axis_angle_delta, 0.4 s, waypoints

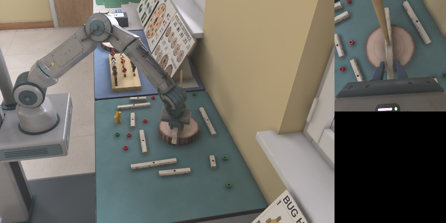R 619 -119 83, 14 38 -92, 93 -36 0, 32. Camera 384 -1112 910, 15 79 -59, 98 -18 2

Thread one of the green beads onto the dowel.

position: -1.0 -0.7 1.0; rotation: 0.30 -0.09 0.95 1.6; gripper: 4.2
